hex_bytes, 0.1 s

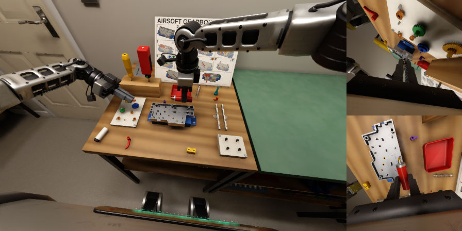R 43 337 358, 1 100 -1, 12 1 99, 22. L -175 353 363, 84 47 -27, 11 34 94, 7. Base. Head 6 52. Camera 438, 0 79 62, 100 0 0

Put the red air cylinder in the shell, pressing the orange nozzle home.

9437B081B800800800D66800800800800800800FFF800800800800800
